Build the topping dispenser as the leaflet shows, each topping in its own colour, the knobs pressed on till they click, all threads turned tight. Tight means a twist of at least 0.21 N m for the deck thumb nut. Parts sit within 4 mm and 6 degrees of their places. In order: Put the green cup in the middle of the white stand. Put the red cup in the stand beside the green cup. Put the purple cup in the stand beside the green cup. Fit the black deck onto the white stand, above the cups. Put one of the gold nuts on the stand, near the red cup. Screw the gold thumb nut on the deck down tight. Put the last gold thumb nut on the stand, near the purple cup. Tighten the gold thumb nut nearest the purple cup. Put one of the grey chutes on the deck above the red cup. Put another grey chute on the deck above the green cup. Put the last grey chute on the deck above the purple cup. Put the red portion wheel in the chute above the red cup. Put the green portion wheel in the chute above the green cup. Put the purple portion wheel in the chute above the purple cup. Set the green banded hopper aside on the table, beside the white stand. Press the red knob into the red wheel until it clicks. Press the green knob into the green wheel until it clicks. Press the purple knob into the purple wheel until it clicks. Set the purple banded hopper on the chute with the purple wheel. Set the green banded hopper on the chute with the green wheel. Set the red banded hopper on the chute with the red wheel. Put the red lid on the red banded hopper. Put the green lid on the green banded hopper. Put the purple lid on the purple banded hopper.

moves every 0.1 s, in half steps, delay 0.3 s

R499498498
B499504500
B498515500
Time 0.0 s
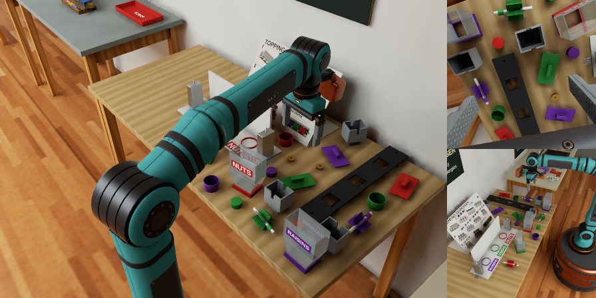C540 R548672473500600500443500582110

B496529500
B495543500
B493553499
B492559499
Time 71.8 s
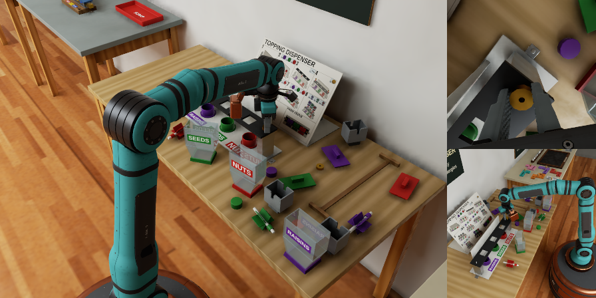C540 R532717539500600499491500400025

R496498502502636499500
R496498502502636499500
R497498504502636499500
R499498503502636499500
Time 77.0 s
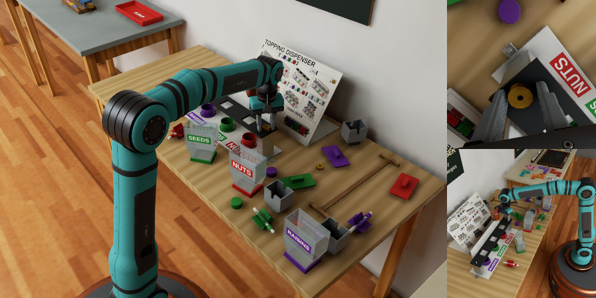C540 R531717540501600500404501473036

R499498498500370500500
R499498498498368501500
R501498497498368501500
R499498498498370501500
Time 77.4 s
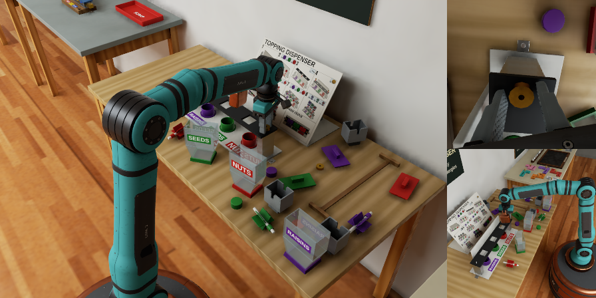C540 R531717540501600500454500411036

R499496498500370500500
R499496498500398500500
R499496498500442500500
hold
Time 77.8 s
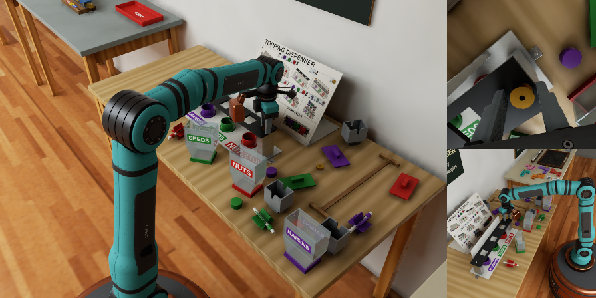C540 R531717540500600500533500406036

R499498498500496500464
R499498498500500500500
hold
hold
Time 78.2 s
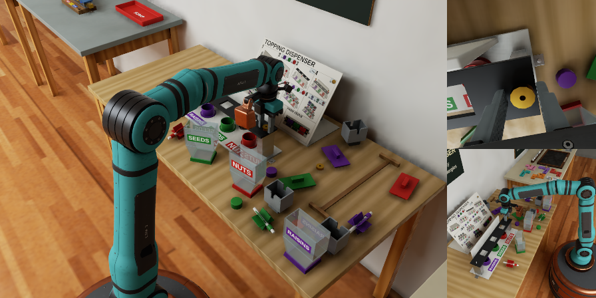C540 R531717540500600500564500423036

hold
R497498499500530500500
R497498499500576500500
R497498499500614500500
R497498499502630499500
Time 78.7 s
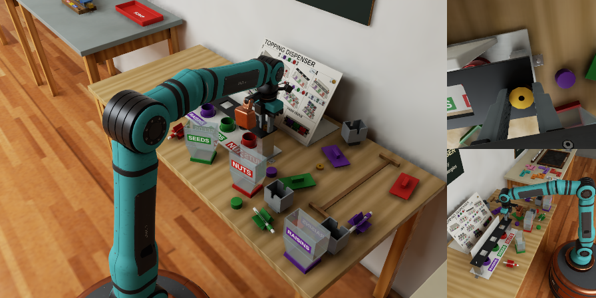C540 R531717539501600500564499424027

R497498499502634499500
R497498499502636499500
R497498499502636499500
R497498499502636499500
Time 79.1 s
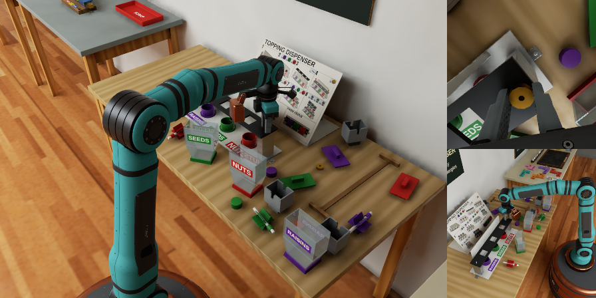C540 R531717539501600499513499401027

R497498499502636499500
R497498499502636499500
R497498499502636499500
R497498499502636499500
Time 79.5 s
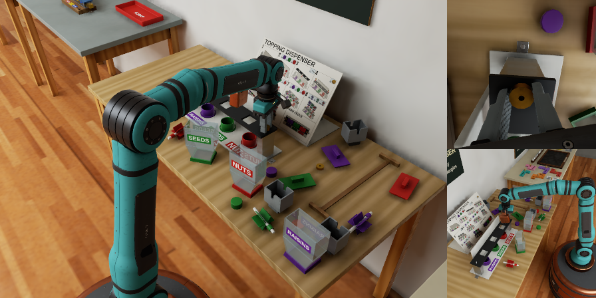C540 R531717539501600499435500424027

R497498499504636498500
R497498499501636497500
R497498499501634497500
R497496499501634497500
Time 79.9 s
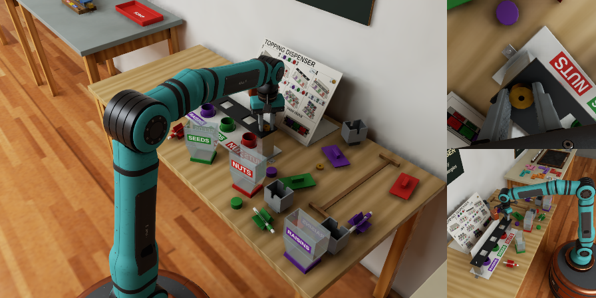C540 R531717539500600499400500498027

R497496499501636497500
R497496499502636499500
R497496499500636500500
R497496499500636500500
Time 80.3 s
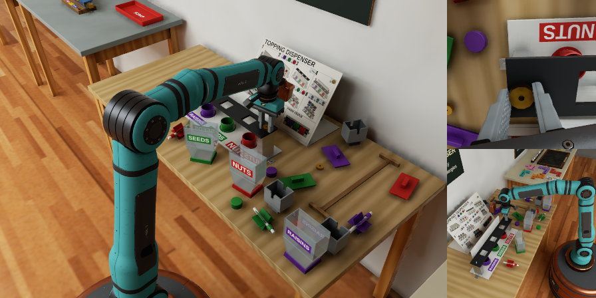C540 R531717539500600500431500572027

R497496499500636500500
R497496499500636500500
R497496499502636499500
R497496499502636499500
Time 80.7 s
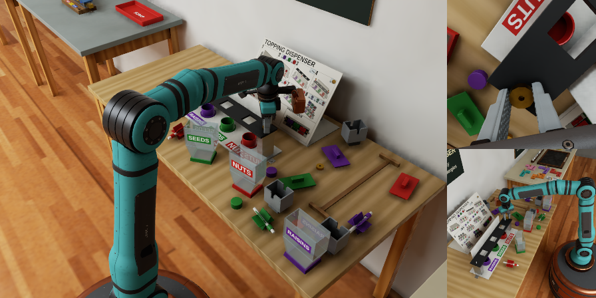C540 R531717539500600500508500600027

R497496499502636499500
R497496499500636500500
R497496499500636500500
R497496499500634500500
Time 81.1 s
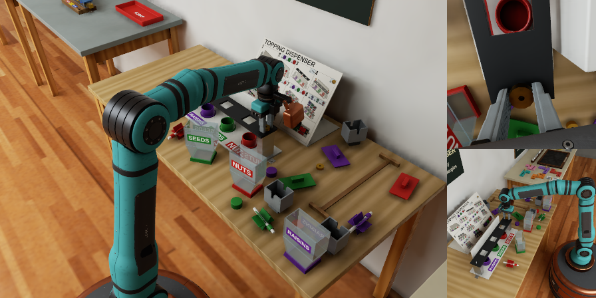C540 R531717539501600500580500561027

R497496499502606499500
R497496499502562499500
hold
hold
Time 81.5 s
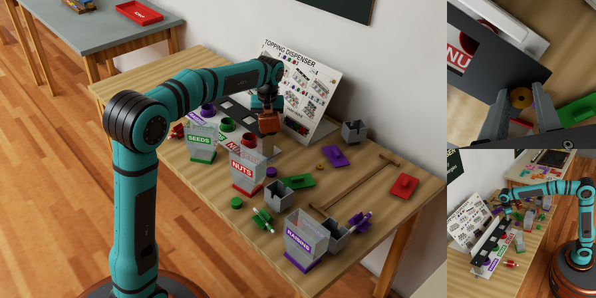C540 R531717539500600499598499482027

hold
R499498498500500500500
hold
hold
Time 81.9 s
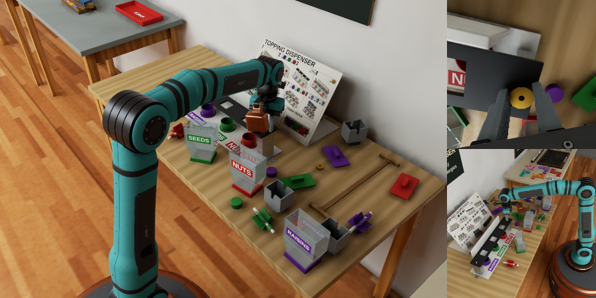C540 R531717539501600500590499456027

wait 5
R499498498500500500510
R499498498500500500509
hold
hold
hold
R499496498500490500500
R498496501500474500500
R498498501500440500500
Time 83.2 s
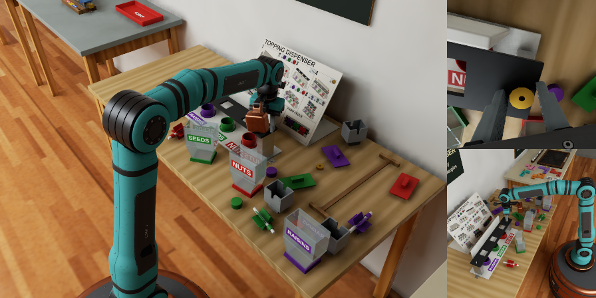C540 R531717540501600500590499456036

R497498499500406500500
R499498498500380500500
R499496498500372500500
R499498498500370500500
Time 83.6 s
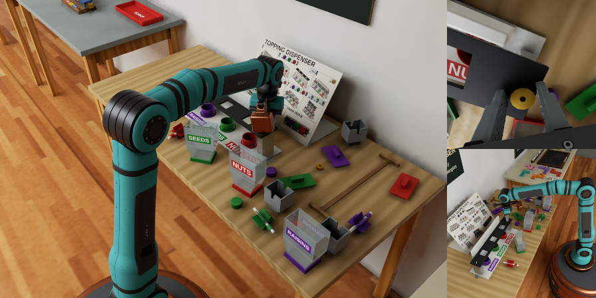C540 R531717540501600500598499478036

R499498498500370500500
R498498496500370500500
R499496498500370500500
R499496498500370500500
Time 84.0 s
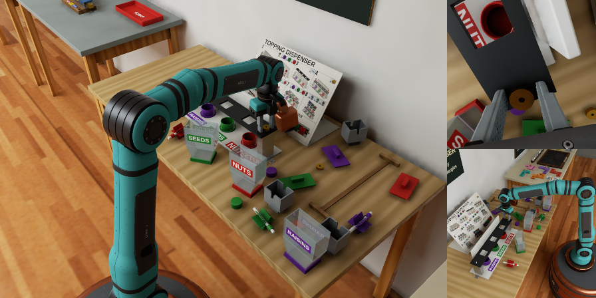C540 R531717540500600500584500554036

R501496497500368500500
R501498497500368500500
R500498496500370500500
R499498498500370500500
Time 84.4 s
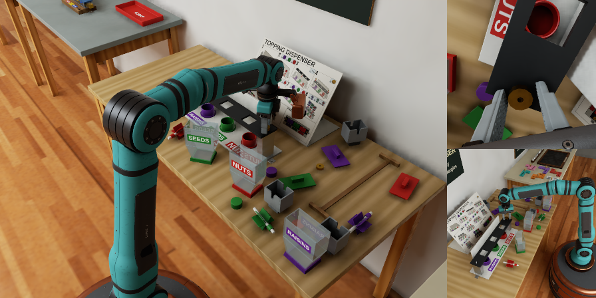C540 R531717540500600500518500598036

R499498498500370500500
R499496498500370500500
R499496498501370502500
R499496498501370502500
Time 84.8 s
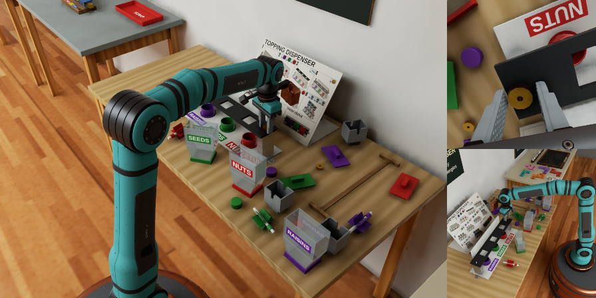C540 R531717540501600499441501580036

R501498497501370502500
R501498497500370500500
R498498496500370500500
R499498498498368501500
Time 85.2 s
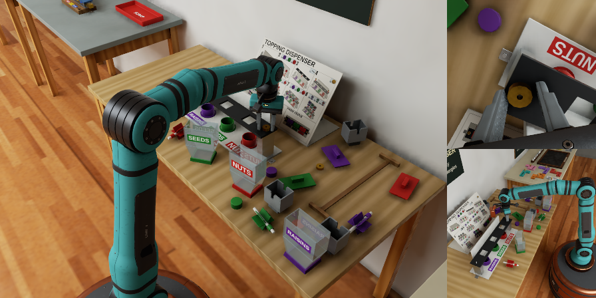C540 R531717540500600500401500512036

R499498498498368501500
R499498498498370501500
R499496498500370500500
R499496498500370500500
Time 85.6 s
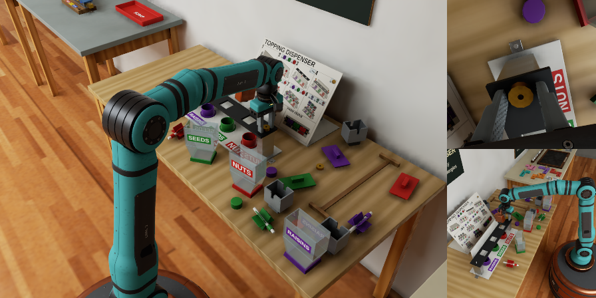C540 R531717540501600500424500436036

R501496497500370500500
R501498497498370501500
R499498498498370501500
R499498498498402501500
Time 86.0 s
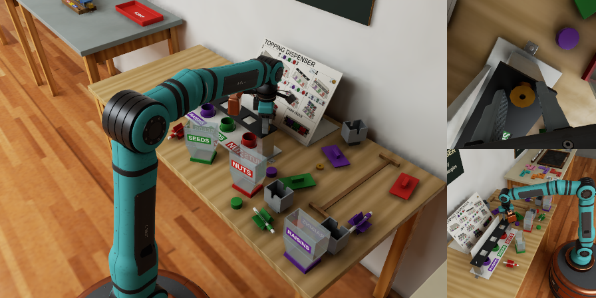C540 R531717540501600500495500400036

R499498498500446500500
hold
R499498498500498500464
hold
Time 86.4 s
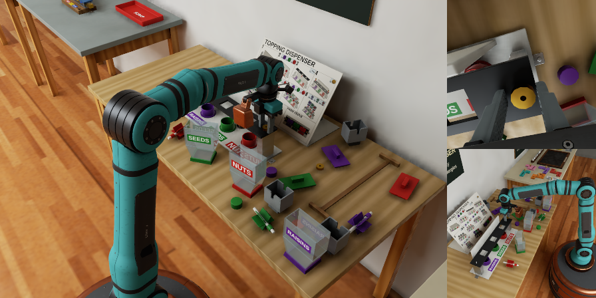C540 R531717540500600500561500421036

hold
hold
hold
R497496499500534500500
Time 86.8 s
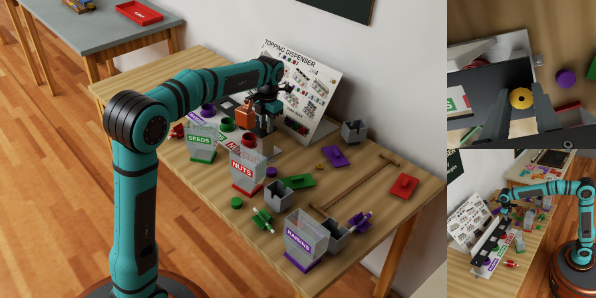C540 R531717539500600500564499423025

R497496499500580500500
R497496499500616500500
R498496501502632499500
R498496501502634499500
R498496501502636499500
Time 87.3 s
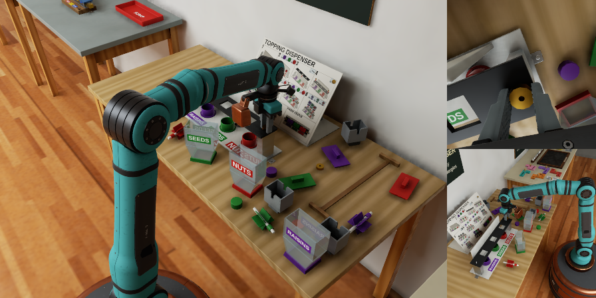C540 R531717539500600500540499408025

R498496501502636499500
R498496501502636499500
R498496501502636499500
R498496501502636499500
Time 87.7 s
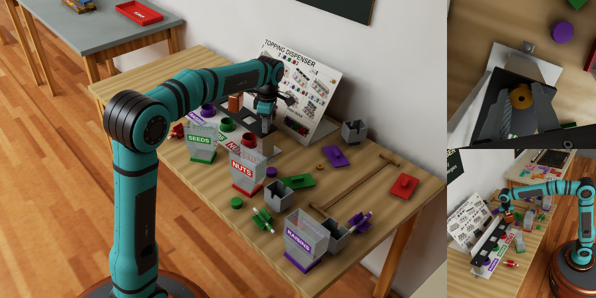C540 R531717539500600499459499409025

R498496501501636497500
R498496501501636497500
R498496501501636497500
R498496501501636497500
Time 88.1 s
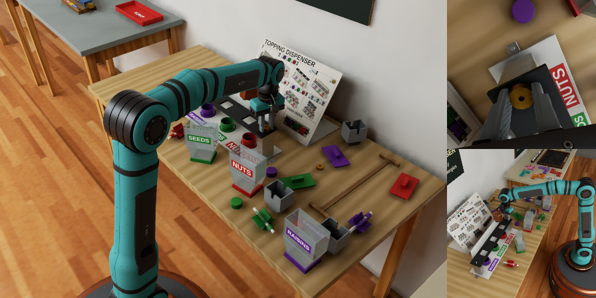C540 R531717539500600499405499469025

R498496501501636497500
R498496501501636497500
R498496501501636497500
R498496501501634497500
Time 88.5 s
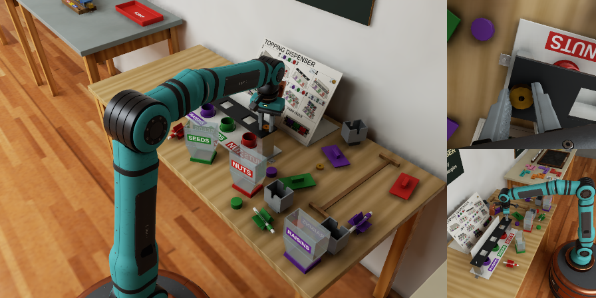C540 R531717539499600499414500550025

R498496501501634497500
R498496501499636498500
R498496501499636498500
R498496501499636498500
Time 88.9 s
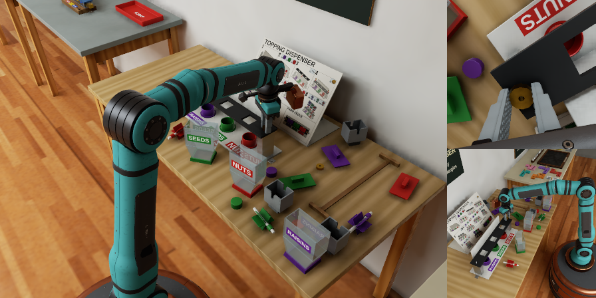C540 R531717539500600500479500598025

R498496501500636500500
R498496501502636499500
R498496501502636499500
R498496501502636499500
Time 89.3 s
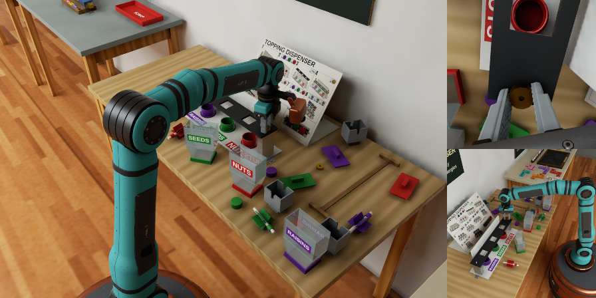C540 R531717539500600499559500581025

R498496501502636499500
R498496501502634499500
R498496501502602499500
R498496501500558500500
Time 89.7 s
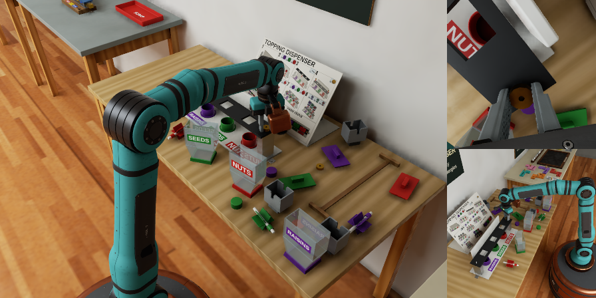C540 R531717539500600500599500510025

hold
hold
hold
R499498498500500500500
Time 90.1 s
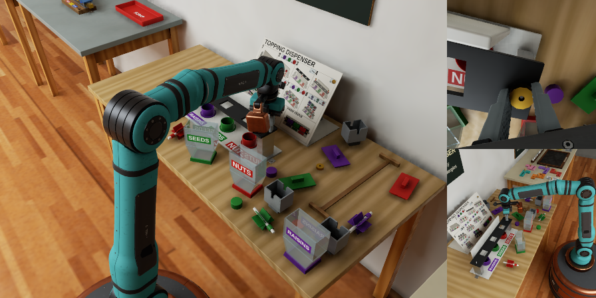C540 R531717539500600500590500456025

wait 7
R499498498500500500511
hold
hold
hold
hold
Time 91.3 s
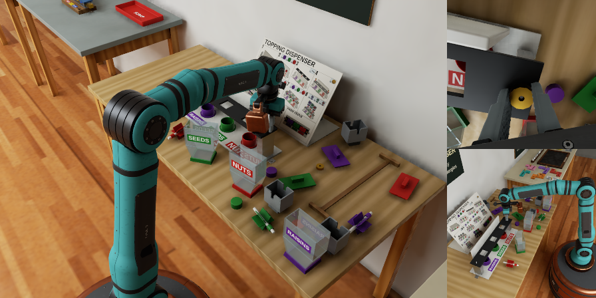C540 R531717539500600500590500456025

R499496498500488500500
R498496501500470500500
R498496501500438500500
R497496499500408500500
R499496498500386500500
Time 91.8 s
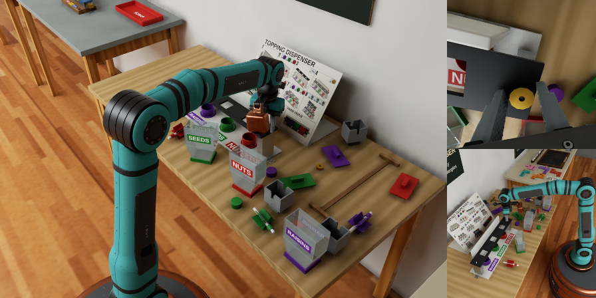C540 R531717540500600499591500459036

R499496498500378500500
R499498498500376500500
R499498498500376500500
R498498496500376500500
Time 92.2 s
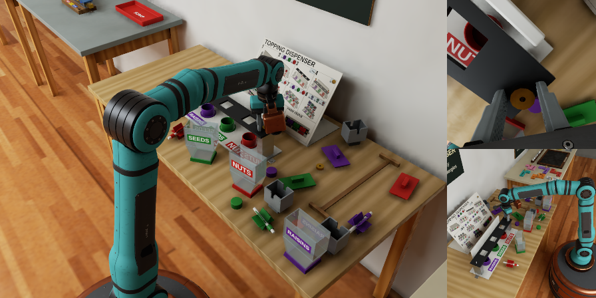C540 R531717540500600499599500515036

R499496498500376500500
R499496498500376500500
R499496498500376500500
R499498498500376500500
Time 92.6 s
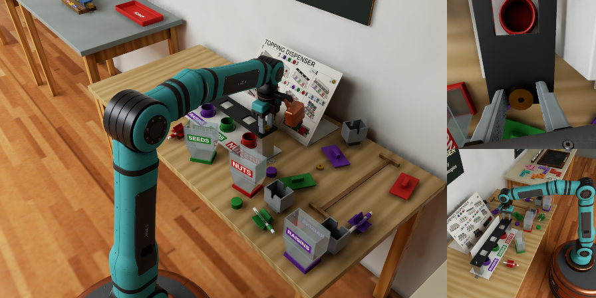C540 R531717540500600499560501580036

R498498496501376502500
R499498498501376502500
R501498497501376502500
R501498497500376500500
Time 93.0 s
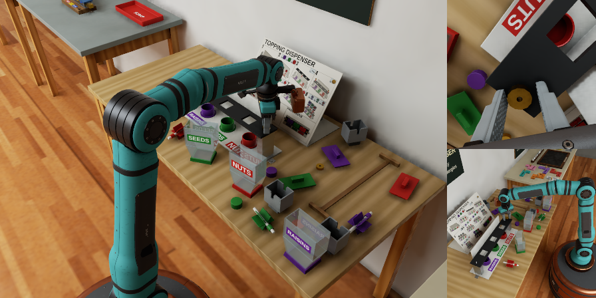C540 R531717540501600499486501599036

R501498497500376500500
R499496498500376500500
R499496498501376502500
R499496498501376502500
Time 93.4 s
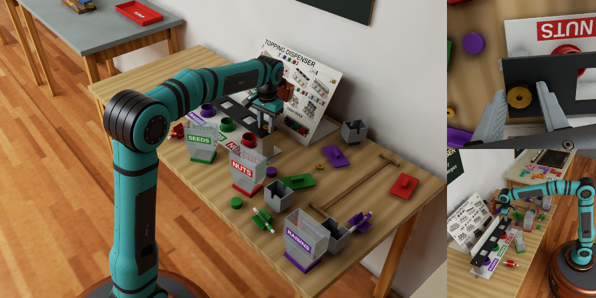C540 R531717540501600499421501561036

R499498498501376502500
R499498498500376500500
R499498498500376500500
R501496497498376501500
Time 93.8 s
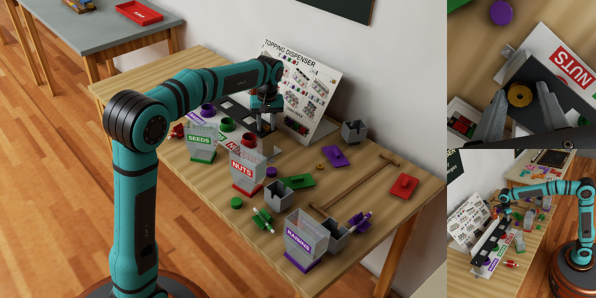C540 R531717540501600500401500488036

R501498497498376501500
R501498497498376501500
R498498496500378500500
R498496496500410500500
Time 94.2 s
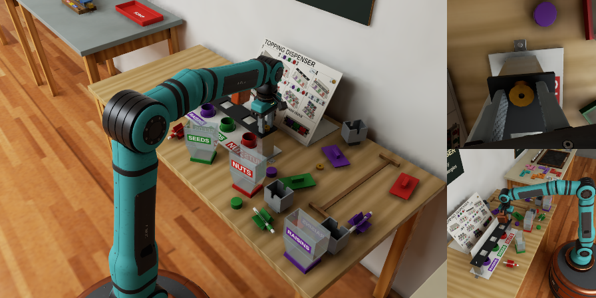C540 R531717540501600500438500422036

hold
hold
R500498500500498500464
R499498498500500500500
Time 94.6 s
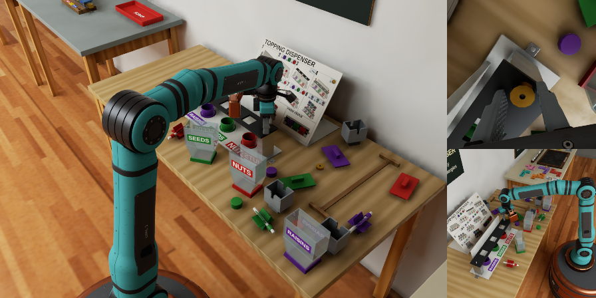C540 R531717540501600500500500400036

hold
hold
R498498501500504500500
R498498501500538500500
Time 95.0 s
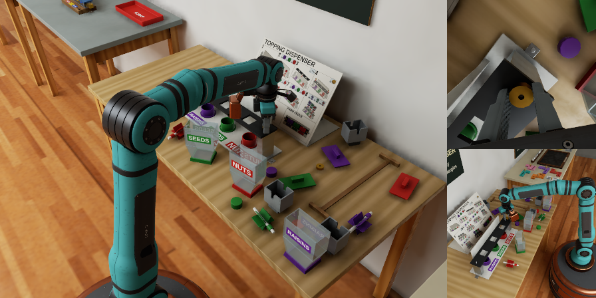C540 R531717539501600499502499400027

R498498501500582500500
R498498501502616499500
R500498500502628499500
R498498501502632499500
R498498501502632499500
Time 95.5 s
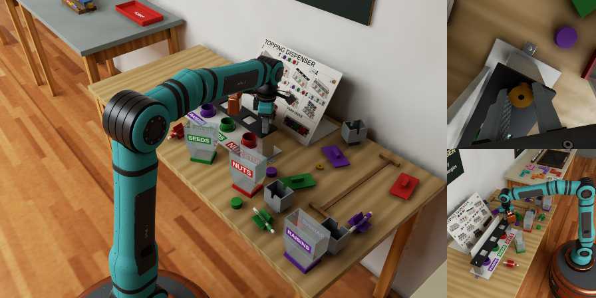C540 R531717540501600499472499404027

R498498501502634499500
R498498501504632498500
R497498499504632498500
R497498499501630497500
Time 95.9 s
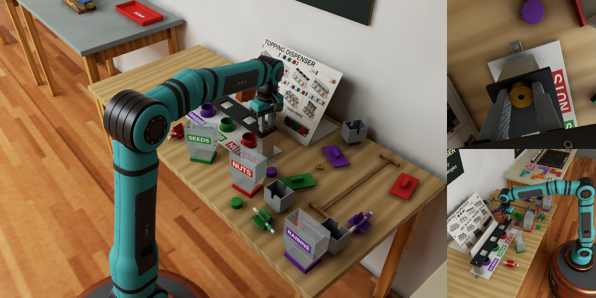C540 R531717540500600499411499454027

R497496499502596499500
R497496499500552500500
hold
hold
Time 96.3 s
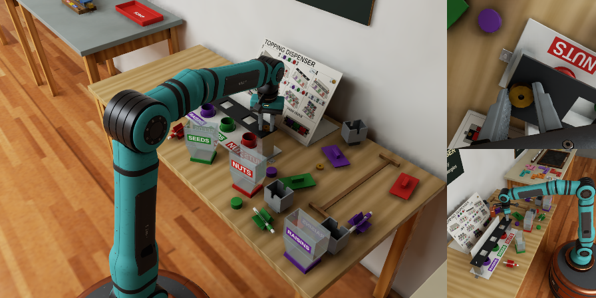C540 R531717540500600499405500532027

R496496500500502500500
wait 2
R496496500500530500500
R497496499500558500500
R497496499502580499500
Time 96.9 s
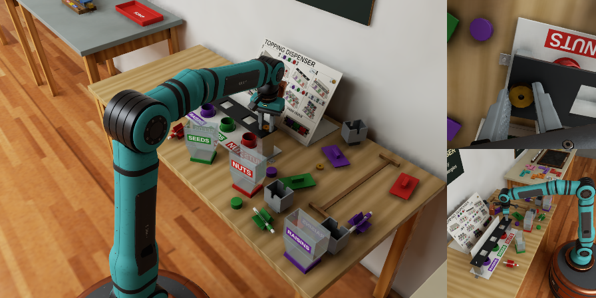C540 R531717540500600500410500544027

R496496500502584499500
R496496500500586500500
R496496500500586500500
R496496500500586500500
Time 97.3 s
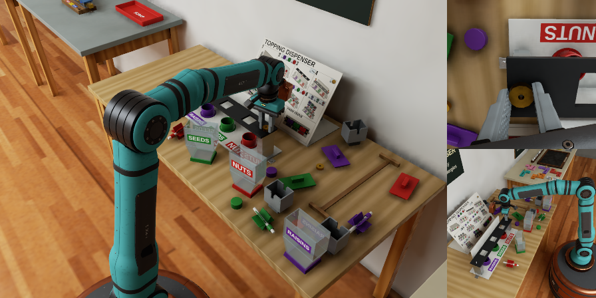C540 R532717540500600500426500567027

R496496500500584500500
R496496500500584500500
R496496500500584500500
R494496501500586500500
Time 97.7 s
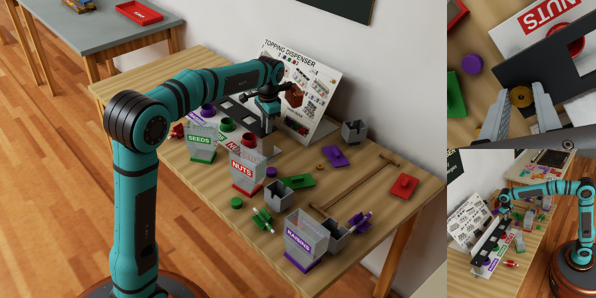C540 R532717540500600500470500595027

R494496501500586500500
R496496502502586499500
R498496501502582499500
R500496500500566500500
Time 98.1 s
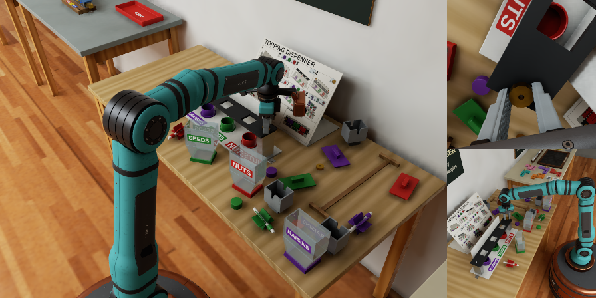C540 R531717539501600499520500598027

R500498500500548500500
R500498500500536500500
R499498498500488500500
hold
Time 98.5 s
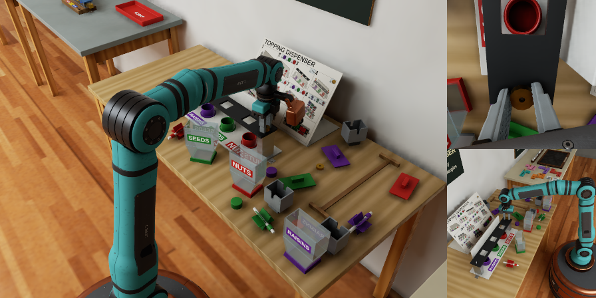C540 R531717540501600500564500577026

hold
hold
hold
R501498497502500499500
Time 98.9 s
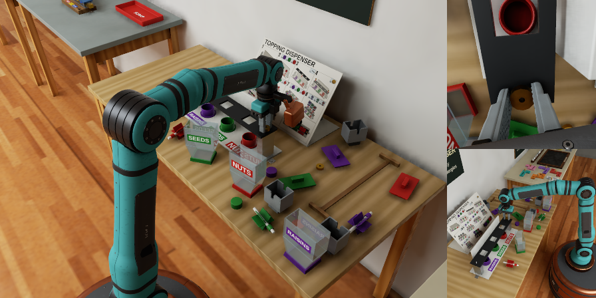C540 R531717540500600499566500575026

R501498497502504499500
R501498497502506499500
R501498497500510500500
R499498498500510500500
R499498498500510500500
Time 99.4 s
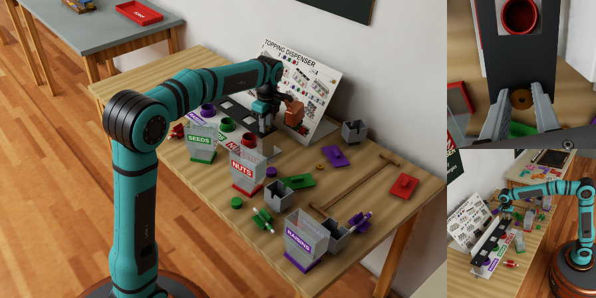C540 R531717540501600499566500575025

hold
hold
hold
hold
